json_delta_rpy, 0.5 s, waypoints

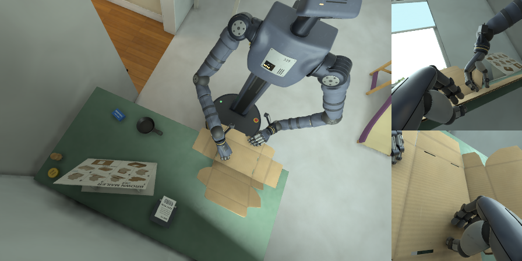R 490 13 802, -1 -1 -100, 41 91 -1, 25, tips 15 26 125, 21 65 125, 4 67 125, -12 67 122, -28 70 109. L 338 126 804, 73 -52 -44, -48 6 -87, 8, tips 15 -29 125, 21 -54 126, 4 -51 125, -13 -51 122, -28 -54 110. Base. Camera 791 -94 1981, -27 -9 -96, -49 87 5

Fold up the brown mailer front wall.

{"right": {"position": {"x": -1.5, "y": -2.1, "z": -10.2}, "rotation": {"roll": -0.9, "pitch": 0.4, "yaw": 0.1}, "grip": 0.32, "thumb": {"thumb_x": 0.0, "thumb_y": 0.9, "thumb_z": -0.7}, "index": {"index_x": 0.7, "index_y": 10.4, "index_z": 1.1}, "middle": {"middle_x": -1.0, "middle_y": 3.2, "middle_z": 1.0}, "ring": {"ring_x": -0.2, "ring_y": 1.0, "ring_z": -0.3}, "little": {"little_x": 0.1, "little_y": -0.7, "little_z": 0.1}}, "left": {"position": {"x": 12.5, "y": 1.5, "z": 16.6}, "rotation": {"roll": -1.4, "pitch": 21.7, "yaw": -0.2}, "grip": 0.00, "thumb": {"thumb_x": 5.2, "thumb_y": -42.9, "thumb_z": -20.2}, "index": {"index_x": -1.0, "index_y": 18.2, "index_z": -9.3}, "middle": {"middle_x": 1.0, "middle_y": 9.9, "middle_z": -5.8}, "ring": {"ring_x": 1.2, "ring_y": 8.0, "ring_z": -2.9}, "little": {"little_x": 0.0, "little_y": 3.6, "little_z": 0.0}}}
